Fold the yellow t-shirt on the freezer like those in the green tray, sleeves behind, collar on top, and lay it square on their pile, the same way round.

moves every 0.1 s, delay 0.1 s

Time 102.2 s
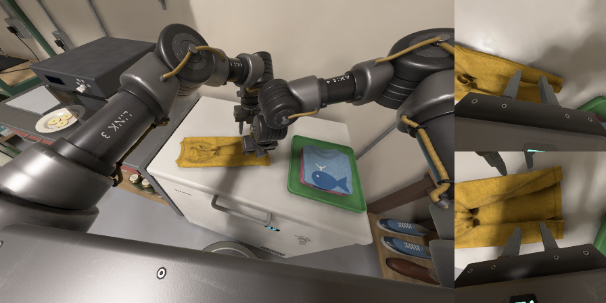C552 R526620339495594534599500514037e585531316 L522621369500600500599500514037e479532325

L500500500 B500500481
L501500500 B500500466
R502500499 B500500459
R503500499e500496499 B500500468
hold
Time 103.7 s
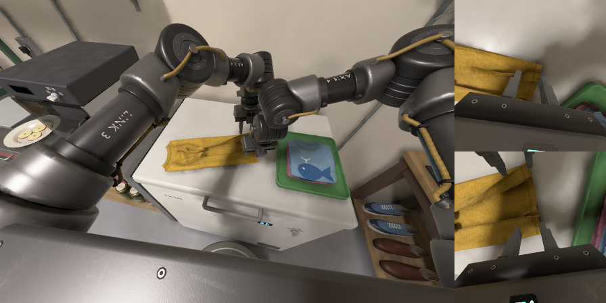C552 R527620339495594534599500514037e585530315 L522620369500600500599500514037e479532324

R500502500 L500502500
R499505500500500500503 L499505499500500500503
R498508500 L498509499e498509503
R497510501 L499511499e496511504
R497511501 L498512499
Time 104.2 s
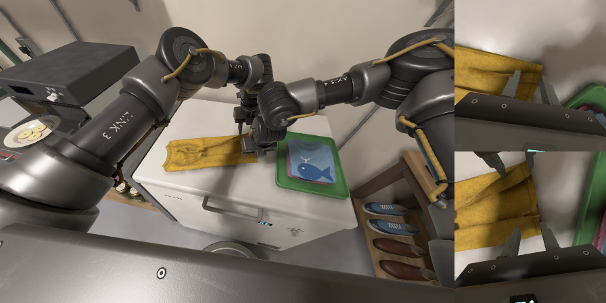C552 R526622340495594534599500514040e584531316 L522623368500600500599500514040e479533325

R497512500 L498512499
R498509500 L498510499
R499507500 L499507499
L500503499
L500502499
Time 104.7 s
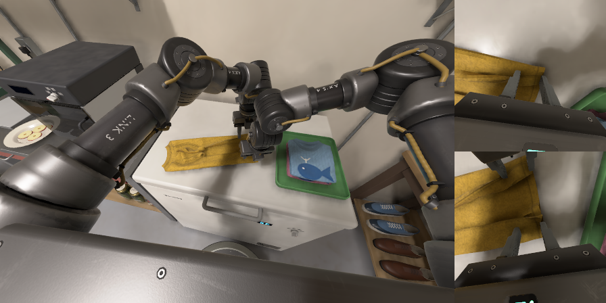C552 R525627340495594534599500514040e583535317 L521627368500600500599500514040e478537326

hold
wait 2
R500501500
R500502501 L500501500
L500503500
R499502501 L500504500
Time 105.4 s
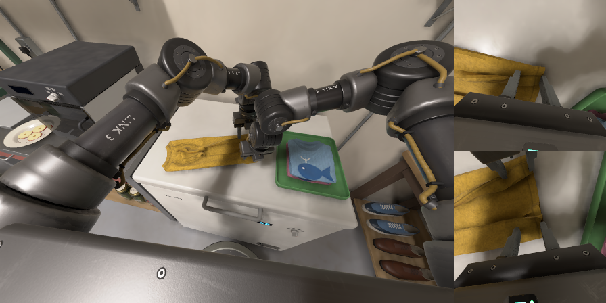C552 R525627340495594534599500514040e583535317 L521628368500600500599500514040e478538326

R499502501 L500503500
R500503501 L500503500
R500503501
R500503501
hold
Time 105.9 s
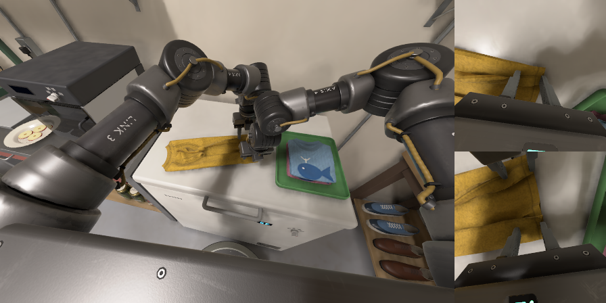C552 R525628340495594534599500514040e583536317 L521628368500600500599500514040e478538326

R500502501
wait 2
R500502501500500500492 L500503500500500500493
hold
R500503501 L500503500500500500493
hold
R500503501500500500497 L499504500500500500495
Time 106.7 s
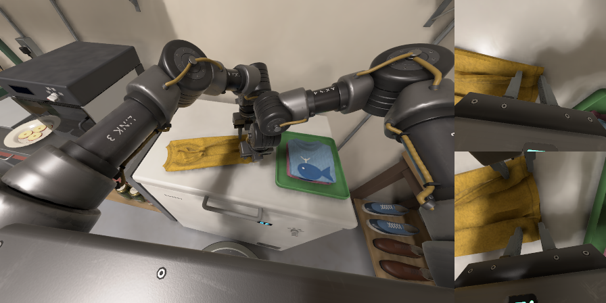C552 R525628341495594534599500514033e582537317 L521629368500600500599500514033e478538327

R499503501500500500497
hold
hold
R500503501499500500493 L499503500500500501495
L499504500
